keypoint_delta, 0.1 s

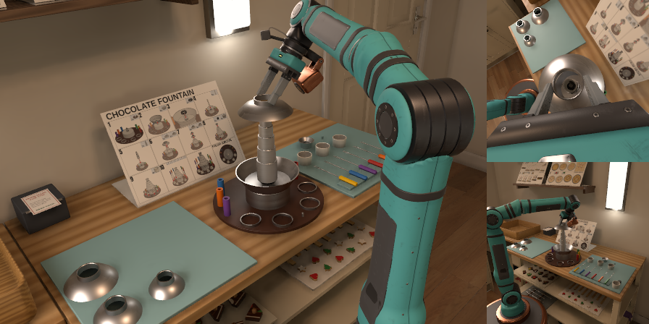R 42 399 1112, -53 82 -22, -38 0 92, 59. Camera 729, -3 47 88, 100 5 0

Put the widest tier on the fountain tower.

R500505500497499508504499491
